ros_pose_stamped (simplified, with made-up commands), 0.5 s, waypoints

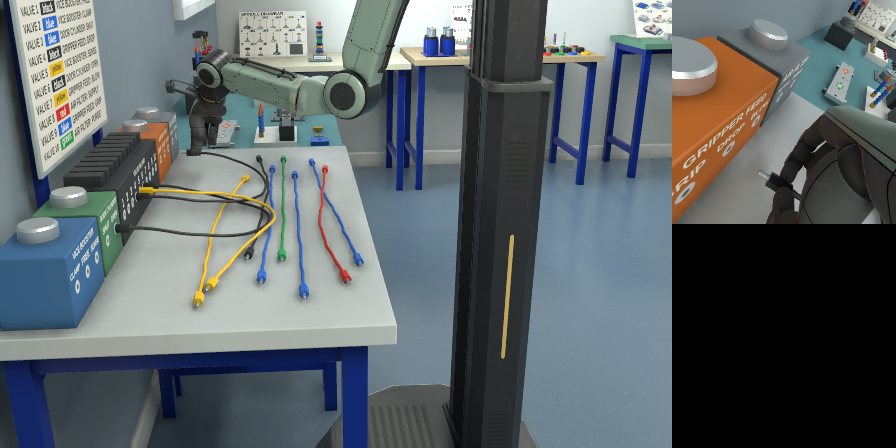R 563 -317 896, 19 9 -98, 14 -99 -6, 0, tips 22 41 128, 25 68 130, 8 54 76, -14 52 68. Base. Camera 275 1443 1357, -3 -94 -35, -100 4 -1
pose: {position: {x: 0.5631, y: -0.3171, z: 0.8962}, orientation: {x: -0.992, y: -0.066, z: -0.098, w: 0.038}}
gripper: {position: 0.0002}
thumb: {thumb_x: 0.0222, thumb_y: 0.0415, thumb_z: 0.1279}
index: {index_x: 0.0250, index_y: 0.0676, index_z: 0.1305}
middle: {middle_x: 0.0082, middle_y: 0.0539, middle_z: 0.0761}
ring: {ring_x: -0.0141, ring_y: 0.0519, ring_z: 0.0678}
base: {forward: 0.0000, left: 0.0000, turn_left: 0.000}

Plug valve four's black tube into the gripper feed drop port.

pose: {position: {x: 0.5891, y: -0.3181, z: 0.8942}, orientation: {x: -0.997, y: -0.025, z: -0.069, w: 0.033}}
gripper: {position: 0.0000}
thumb: {thumb_x: 0.0263, thumb_y: 0.0614, thumb_z: 0.1175}
index: {index_x: 0.0279, index_y: 0.0499, index_z: 0.1197}
middle: {middle_x: 0.0081, middle_y: 0.0535, middle_z: 0.0766}
ring: {ring_x: -0.0139, ring_y: 0.0515, ring_z: 0.0682}
base: {forward: -0.0001, left: 0.0000, turn_left: 0.000}
